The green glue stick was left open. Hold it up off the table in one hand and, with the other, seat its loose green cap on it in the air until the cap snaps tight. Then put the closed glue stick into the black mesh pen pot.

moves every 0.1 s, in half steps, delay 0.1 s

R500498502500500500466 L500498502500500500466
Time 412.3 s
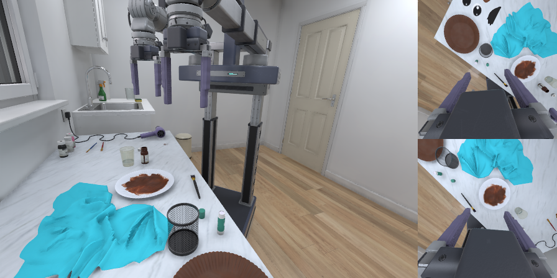C517 R449512408500600500408500540080e455450433 L488512353500600500408500540080e498450376

R508498497496494500500 L506498502498504504500
R519498489490486497500 L514496503493512510500
R531496482484478497500 L526494506489520517500
R537494478480472497500 L532492508485526521500
R540492476480468497500 L534490508485528523500
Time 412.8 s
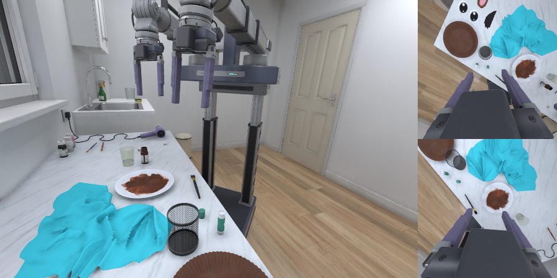C517 R454512405502600491404505527061e458450435 L492512354489599494414494551057e507450381

R540492474480468497500 L532486506485530523500
R542490475478468497500 L532484504485530523500
R542488475478468495500 L532482506485528523500
R542486475478468495500 L532478508485528523500
R540484474478468495500 L532476508485528523500
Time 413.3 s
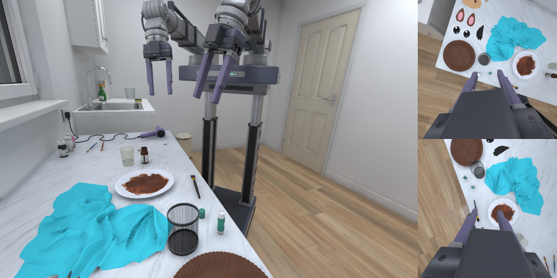C517 R465510398511596475401511497046e462450439 L500508355467593486433487573046e527450388

R540484474478468497500 L532474506485528523500
R540482474478468497500 L534472506485528523500
R540480474478468497500 L532470506485530523500
R542480475478468495500 L532466506485530523500
R542478475480468495500 L532464506485528523500
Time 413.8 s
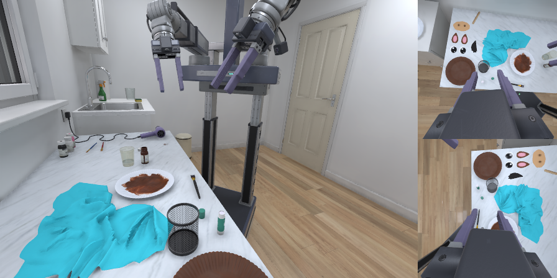C517 R475506391523590462406510467046e465450440 L508501357445583485456487589046e545450391

R540476474478468495500 L532464506485528523500
R540476474478468497500 L532462506487530523500
R540474474478468497500 L532460506487530523500
R540474474480468495500 L532458506485528523500
R540474474480468495500 L532458506485528523500
